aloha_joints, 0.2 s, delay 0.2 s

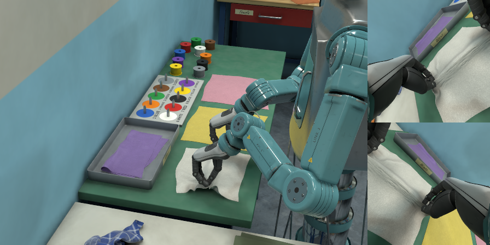R joints 12 13 -56 114 -21 -91 59, 350 -51 33, 1 -4 -100, 100 -10 1, 0, tips 15 35 123, 21 50 123, 3 46 125. L joints 15 34 -53 121 -2 -78 55, 369 140 33, 1 4 -100, -100 9 0, 0, tips 17 -39 123, 21 -53 124, 4 -43 123. Torso joints 389. Base. Camera 229 1361 917, 15 -86 -49, -98 -18 2
[0.258, 0.597, -0.919, 2.113, -0.035, -1.355, 0.953, 0.00, 0.017, -0.039, 0.123, 0.021, -0.053, 0.124, 0.004, -0.043, 0.123, 0.202, 0.221, -0.978, 1.982, -0.360, -1.585, 1.037, 0.00, 0.015, 0.035, 0.123, 0.021, 0.050, 0.123, 0.003, 0.046, 0.125, 0.389, 0.000, 0.000, 0.000]

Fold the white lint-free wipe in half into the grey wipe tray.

[0.268, 0.607, -0.899, 2.168, -0.009, -1.400, 0.941, 0.00, 0.017, -0.051, 0.119, 0.020, -0.044, 0.121, 0.005, -0.042, 0.122, 0.209, 0.216, -0.971, 2.037, -0.358, -1.633, 1.011, 0.00, 0.017, 0.050, 0.118, 0.020, 0.043, 0.121, 0.005, 0.042, 0.122, 0.389, 0.000, 0.000, 0.000]
